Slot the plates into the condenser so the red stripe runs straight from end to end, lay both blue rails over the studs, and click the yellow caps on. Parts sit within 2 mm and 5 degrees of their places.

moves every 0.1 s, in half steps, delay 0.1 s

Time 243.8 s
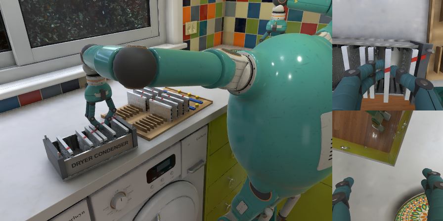C528 R633593564500600500411500545126t500425646i512574647m488574647e702549542 L443619441500600498579501562006t500512645i512488646m488489647e482552380

Lt500503500i500497500m500497500
hold
hold
L500488500m500498500
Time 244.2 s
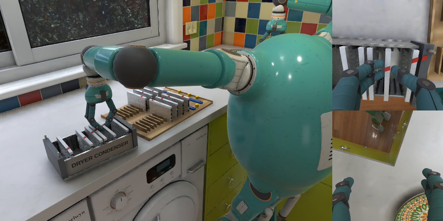C528 R633593564500600500411500545126t500425646i512574647m488574647e702549542 L444620441500600498579501562012t500515645i512485646m488487646e482552380

L500474500t500502500i500498500m500496500
L502460501502500500500m500497500
L508452508t500502500
L525466527502498500500
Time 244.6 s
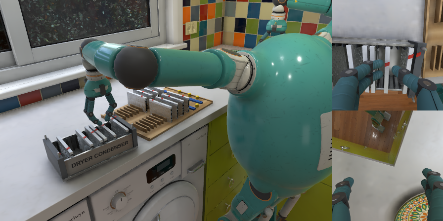C528 R633593564500600500411500545126t500425646i512574647m488574647e702549542 L444613441500600499579501562016t500517645i512484646m488483646e483551379

L544484547502496500500t500501500
L558496562500494500500
L569498572500494500500
L574500575500492500500
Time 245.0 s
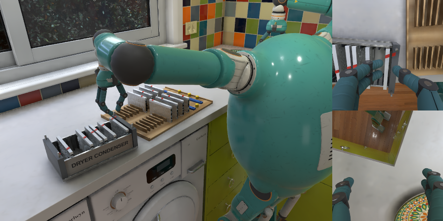C528 R633593564500600500411500545126t500425646i512574647m488574647e702549542 L454610452499600500576501564017t500518646i512483647m488483646e481550382

L574500577502492500500
L572500577501494498500
L572500575500494498500
L572500575500492500500
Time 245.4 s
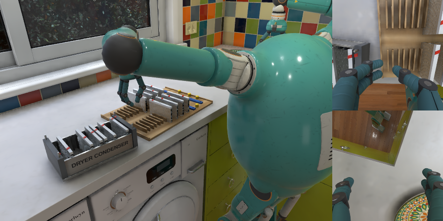C528 R633593564500600500411500545126t500425646i512574647m488574647e702549542 L470610469500600500573500568017t500518646i512483647m488483646e474548393

L571500573502492500500
L563500565502494500500e484482578
L552500555500494498500
L536500539
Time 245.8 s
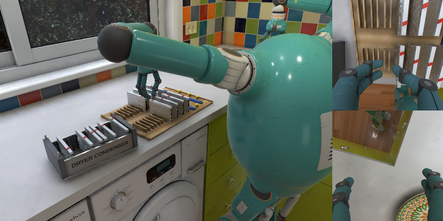C528 R633593564500600500411500545126t500425646i512574647m488574647e702549542 L484610484499600500570501572017t500518646i512483647m488483646e469545410

L522502522502498500500
L511500510
hold
hold
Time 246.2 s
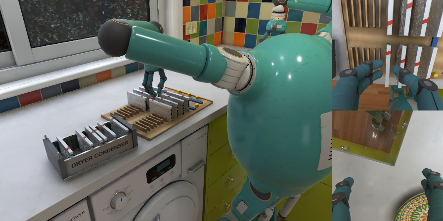C528 R633592564500600500411500545126t500425646i512574647m488574647e702549542 L488610488500600500568500573017t500518646i512483647m488483646e467543418

hold
L498510500
L500522500
L500532500
L500538498
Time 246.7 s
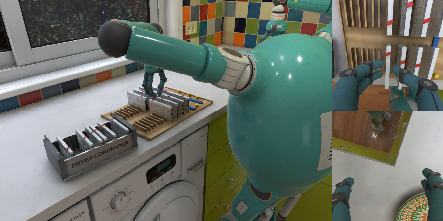C528 R633593564500600500411500545126t500425646i512574647m488574647e702549542 L488612488500600501568500573017t500518646i512483647m488483646e467544418

L500536500
L500530500t500496500i500504500m500504500
L500520500t500495500i500505500m500505500
L500512500t500495500i500505500
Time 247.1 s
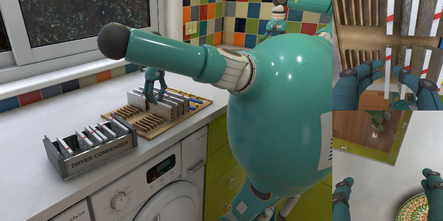C528 R633593564500600500411500545126t500425646i512574647m488574647e702549542 L488619488500600500569500573016t500517646i512484647m488484646e466546419

L500506502t500495500i500505500m500505500
Lt500495500i500505500m500505500
Lt500500499i500500499m500502500
L500500500t500495497i500504498m500503498
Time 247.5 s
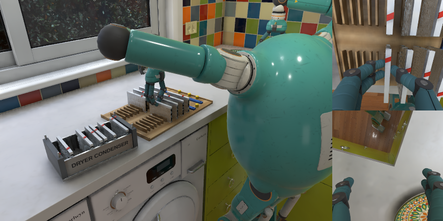C528 R633592564500600500411500545126t500425646i512574647m488574647e702549542 L488621488500600500568500573007t500512646i512488647m488488647e466546420

L500498500t500490495i500508497m500506497
L500484500t500486494i500510496m500509496
L500466500
L498442499500498500500
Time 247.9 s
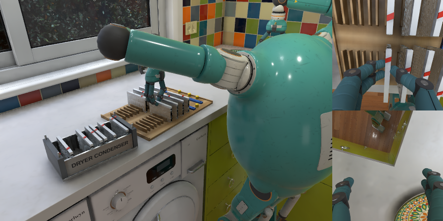C528 R633593564500600500411500545126t500425646i512574647m488574647e702549542 L488620488500600500568500573005t500512645i512489646m488489646e466546419

L495424495498494500500
L484412483500480500500
L472418470500466500500
L458440453500450498500
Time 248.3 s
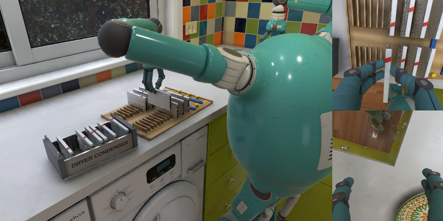C528 R633593564500600500411500545126t500425646i512574647m488574647e702549542 L487605487500600500563500577005t500511645i512489646m488489646e468543415

L449466442498440499500
L446486439498434500500
L446498437500432500500
L444500437500432500500
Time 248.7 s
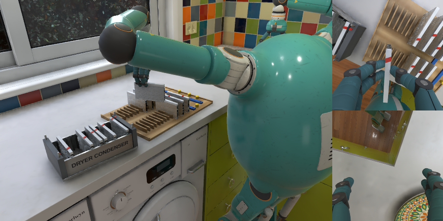C528 R633593564500600500411500545126t500425646i512574647m488574647e702549542 L477596475500600500526500597005t500511645i512489646m488489646e471545402

L444500437498432500500
L444500437499432502500e521520452
L444500437500432502500
L444500437500432500500
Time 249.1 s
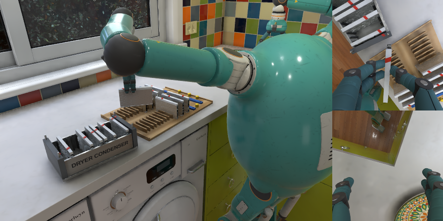C528 R633593564500600500411500545126t500425646i512574647m488574647e702549542 L465596461500600500474500597005t500511645i512489646m488489646e477548389

L443500435498432500500
L444500437498432500500
L446500437500434500500
L444500437500434502500e517508477
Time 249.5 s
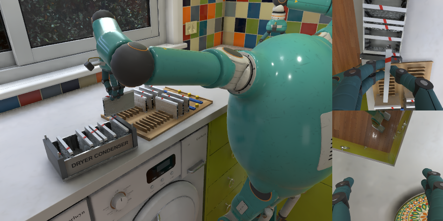C528 R633592564500600500411500545126t500425646i512574647m488574647e702549542 L452596447501600500430500571005t500511645i512489646m488489646e481551381

L444498437500432502500e514512480
L444500439500432500500
L444500437498432500500
L444500437498432500500
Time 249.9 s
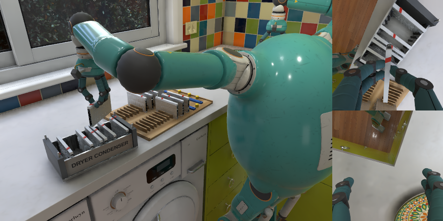C528 R633593564500600500411500545126t500425646i512574647m488574647e702549542 L440596434500600501404500528005t500511645i512489646m488489646e485553377

L444500437499432502500
L444500437500432502500e500502500
L446498437500434502500e497502503
L452500444500440500500e495500505
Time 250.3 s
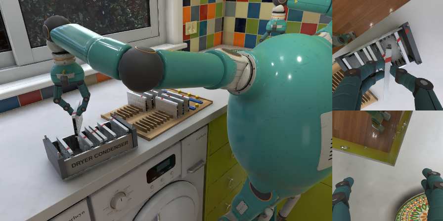C528 R633593564500600500411500545126t500425646i512574647m488574647e702549542 L428596420500600500403500476005t500511645i512489646m488489646e486552376

L458500453498448500500
L470500468498464500500
L483500479499478502500
L491498490500490502500
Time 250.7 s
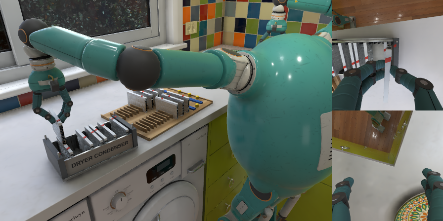C528 R633593564500600500411500545126t500425646i512574647m488574647e702549542 L419596410501600500419501442005t500511645i512489646m488489646e484552378

hold
hold
hold
L503524497507500502500
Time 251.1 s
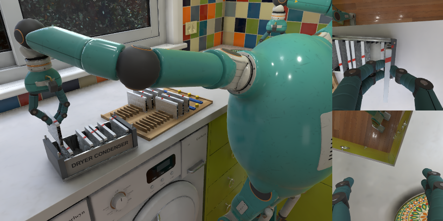C528 R633593564500600500411500545126t500425646i512574647m488574647e702549542 L418596408500600500421500438005t500511645i512489646m488489646e484551378

L507544494515498503500
L506546492513498503500t500489495i500510496m500510496
L503538495507500504500
L500526500
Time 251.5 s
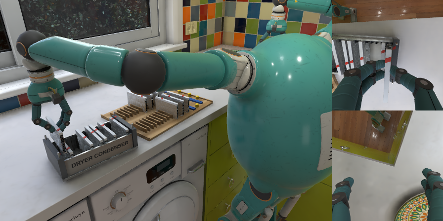C528 R633592564500600500411500545126t500425646i512574647m488574647e702549542 L419603407498600507422503437005t500511645i512489646m488489646e487553374

L500518500502500500500
L502512500
L503510495e503510495
L501508498498500499500
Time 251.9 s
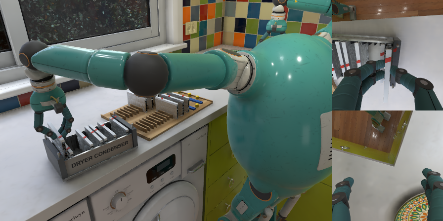C528 R633593564500600500411500545126t500425646i512574647m488574647e702549542 L419608407498600509422504438005t500511645i512489646m488489646e488554373

L499508502495500495500
L496512507490500494500
L494514508490500494500
L495508505
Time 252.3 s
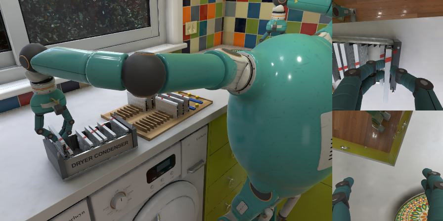C528 R633592564500600500411500545126t500425646i512574647m488574647e702549542 L419610408500600505422504438005t500511645i512489646m488489646e487554375

hold
L500500500
hold
L500502500
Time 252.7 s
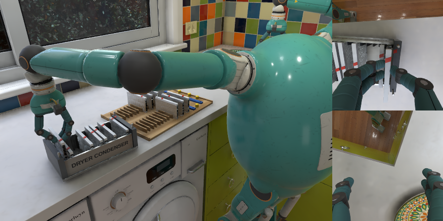C528 R633592564500600500411500545126t500425646i512574647m488574647e702549542 L418611408502600503422503437005t500511645i512489646m488489646e485553376

L500510500
L500520500500500498500
L500524500
L500524500t500492497i500507497m500508497
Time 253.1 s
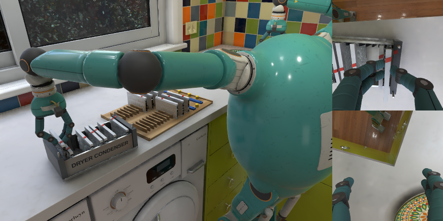C528 R633593564500600500411500545126t500425646i512574647m488574647e702549542 L418613408502600503422504437005t500511645i512489646m488489646e485553377

L500518500t500497499i500503499m500503499
L500510500t500501500i500499500m500499500
L500504500t500502500i500498500m500498500
L500504500t500503500i500497500m500497500
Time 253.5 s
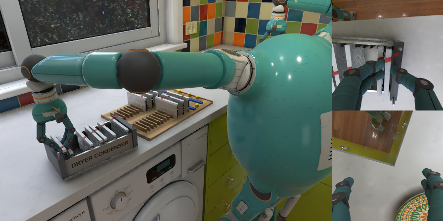C528 R633593564500600500411500545126t500425646i512574647m488574647e702549542 L418617408503600503422504437007t500512645i512488647m488488647e484553377

Lt500503500
Li500497500
L500502500t500503501
L500494500t500503501i500496501
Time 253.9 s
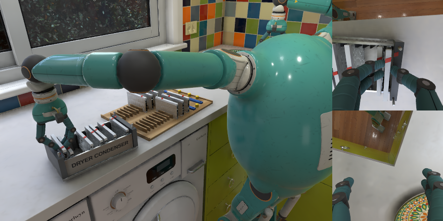C528 R633593564500600500411500545126t500425646i512574647m488574647e702549542 L418617408503600503422504437010t500513644i512487646m488485647e484553377

L500484500t500505501i500495501m500498500
L503470503497500503500
L507464511495500505500t500502500i500499500
L518474533
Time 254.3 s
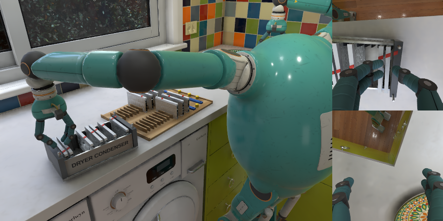C528 R633593564500600500411500545126t500425646i512574647m488574647e702549542 L418614409502600502422503437017t500517645i512483647m488484647e485553377

L530488559498498500500e498504500
L540498579498496500500
L544500588500496500500
L549500591500496500500
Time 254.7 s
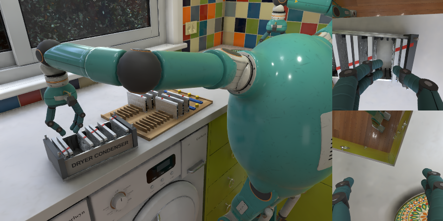C528 R633592564500600500411500545126t500425646i512574647m488574647e702549542 L424610420500600500423500436018t500518645i512483647m488484647e485553377

L549498593502496500500
L549500593501496498500
L549500591500496498500
L549500591500496500500
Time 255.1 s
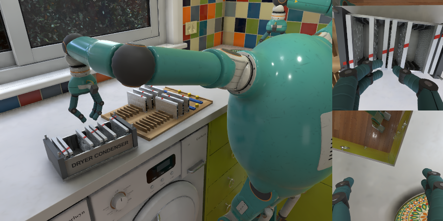C528 R633593564500600500411500545126t500425646i512574647m488574647e702549542 L435610440500600500425500434018t500518645i512483647m488484647e481551382

L549500591502496500500
L549500593502496500500
L549500591500496500500
L549500593500496500500
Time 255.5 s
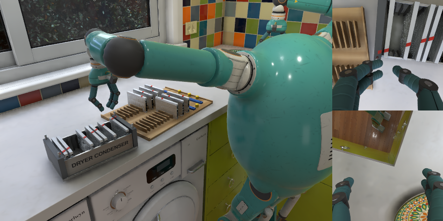C528 R633593564500600500411500545126t500425646i512574647m488574647e702549542 L445610460500600500427500432018t500518645i512483647m488484647e475549392

L547500592502496500500
L547500592502496500500e481484575
L549500591e482480580
L549498591500496500500e485484582
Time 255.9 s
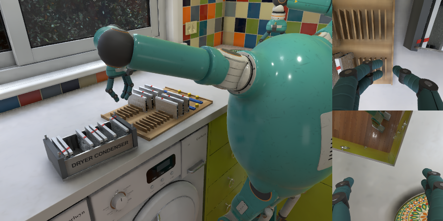C528 R633593564500600500411500545126t500425646i512574647m488574647e702549542 L456610480500600500429500430018t500518645i512483647m488484647e469546408

L548500589
L542500580500496500500
L535500568502496500500
L525500545
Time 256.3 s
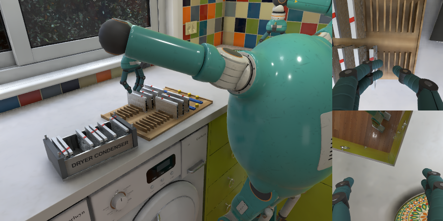C528 R633593564500600500411500545126t500425646i512574647m488574647e702549542 L466610499500600499431499428018t500518645i512483647m488484647e466544426

L515500527
L507500513
hold
hold
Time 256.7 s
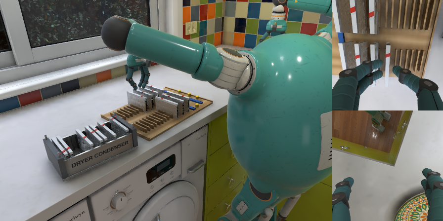C528 R633592564500600500411500545126t500425646i512574647m488574647e702549542 L469610506500600500432500427018t500518645i512483647m488484647e466543433

hold
L498510499
L498522499
L499532496
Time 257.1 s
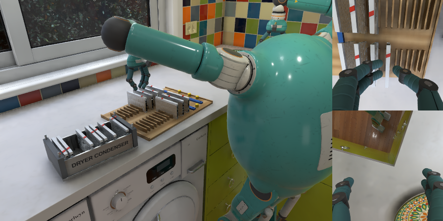C528 R633593564500600500411500545126t500425646i512574647m488574647e702549542 L469611506500600500432500427018t500518645i512483647m488484647e466543433

L499538496
L500536498
L500530500t500496500i500504500m500504500
L500520502t500495500i500505500m500505500
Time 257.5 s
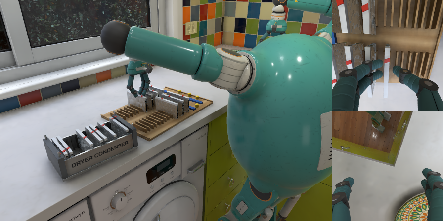C528 R633593564500600500411500545126t500425646i512574647m488574647e702549542 L469619506500600500431500427017t500518645i512483647m488484647e465546433

L500512500i500505500m500505500
Lt500495500i500505500m500505500
L500502500t500495500i500505500m500505500
Lt500499500i500501500m500501500
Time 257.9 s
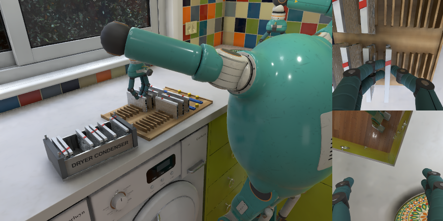C528 R633593564500600500411500545126t500425646i512574647m488574647e702549542 L469621506500600500432500427007t500513646i512488647m488488647e465547434

Lt500495498i500504498m500504498
L500498500t500490495i500507496m500508496
L500486500t500487494i500510496m500510496
L500466500i500509496m500510496
L500440498500502500500i500510496
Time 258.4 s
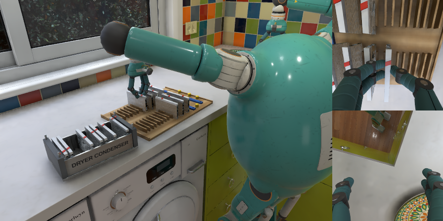C528 R633593564500600500411500545126t500425646i512574647m488574647e702549542 L469619506500600500432500427005t500512645i512489646m488489647e465547434

L499420494500508500500m500511496e509472487
L494412485500526500500
L491418471498548500500
L485442456500568500500
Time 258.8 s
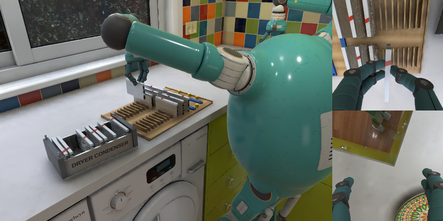C528 R633593564500600500411500545126t500425646i512574647m488574647e702549542 L468602503500600500422500437005t500512645i512489646m488490647e467542430

L481468447500582500500
L480488443498588500500
L483498445498590500500
L482500443498592500500
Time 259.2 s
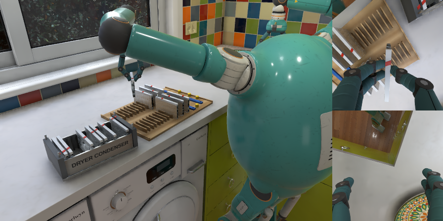C528 R633593564500600500411500545126t500425646i512574647m488574647e702549542 L465596492500600500400500493005t500512645i512489646m488490647e467542420

L482500443498592500500
L480500443500592498500
L480500443500590498500
L482500443498592500500
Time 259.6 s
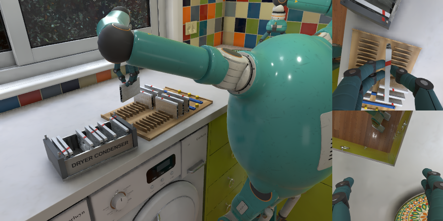C528 R633593564500600500411500545126t500425646i512574647m488574647e702549542 L461596479500600500418500558005t500512645i512489646m488490647e469545408

L483500445498592500500
L481500445500592500500
L480498443500592500500
L482500443498592500500
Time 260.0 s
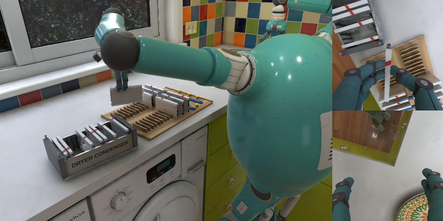C528 R633593564500600500411500545126t500425646i512574647m488574647e702549542 L457596467499600500473500596005t500512645i512489646m488490647e473547397

L482500443498592499500e520512456
L480498443500590498500e521516458
L481498445500590500500e521516460
L484502448498584500500e520514464
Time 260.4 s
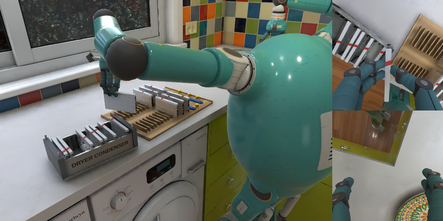C528 R633593564500600500411500545126t500425646i512574647m488574647e702549542 L453596455500600500539500592005t500512645i512489646m488490647e478549387

L485500456500572500500
L491500469500550500500
L495500481498530500500
L498500492498514500500
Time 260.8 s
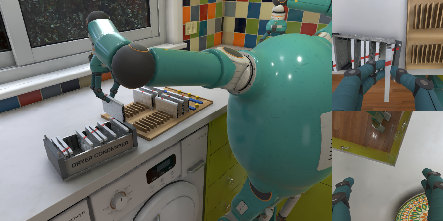C528 R633593564500600500411500545126t500425646i512574647m488574647e702549542 L450596446500600500576500565005t500512645i512489646m488490647e481552381

hold
hold
L500498500
L498502500500502498500i500509497m500511495
L497520503492502494500
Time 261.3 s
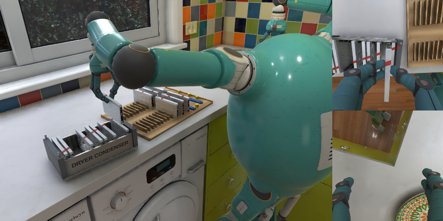C528 R633593564500600500411500545126t500425646i512574647m488574647e702549542 L450596446499600500578501562005t500512645i512489646m488490647e482552380

L495538505485502489500
L496542507487502491500
L497536505494500493500
L498526500
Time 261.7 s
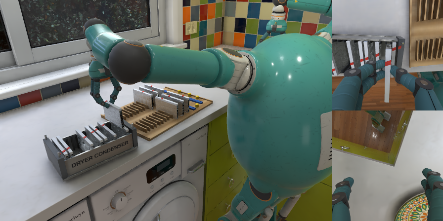C528 R633593564500600500411500545126t500425646i512574647m488574647e702549542 L449603447505600492580500561005t500512645i512489646m488490647e479550385

L500518498
L499514502
L497510505500500502500
L499508502503500503500
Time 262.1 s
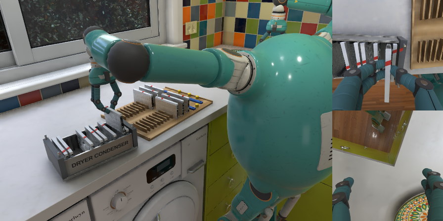C528 R633592564500600500411500545126t500425646i512574647m488574647e702549542 L449607447507599492579500561005t500512645i512489646m488490647e478550386

L503508497505500505500
L504512493508500506500
L506514492508500506500
L505510495505500503500
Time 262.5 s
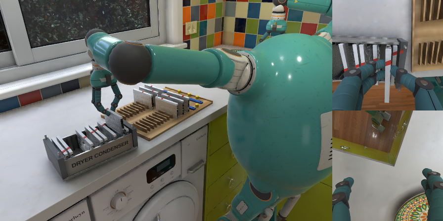C528 R633593564500600500411500545126t500425646i512574647m488574647e702549542 L449609447503600495579500561005t500512645i512489647m488490647e480551383

hold
L500500500
hold
L500500500
L500508500
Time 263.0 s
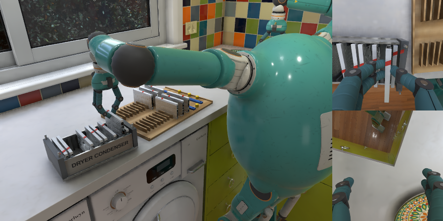C528 R633593564500600500411500545126t500425646i512574647m488574647e702549542 L450611446502600497579500561005t500512645i512489647m488490647e481551381

L500520498500500502500
L501526498
L502524500t500490496i500507498m500508497e501506496
L500518500t500497499i500502499m500503499e500508498
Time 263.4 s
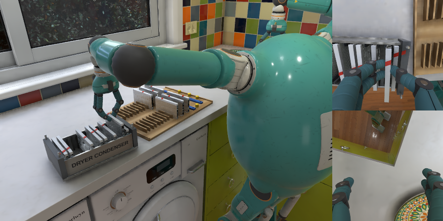C528 R633593564500600500411500545126t500425646i512574647m488574647e702549542 L450614446501600497579501561005t500512645i512489647m488490647e482551381

L500510500t500501500i500499500m500499500
L500504500500502500500t500502500i500498500m500498500
Lt500503500i500497500m500497500
Lt500503500i500497500
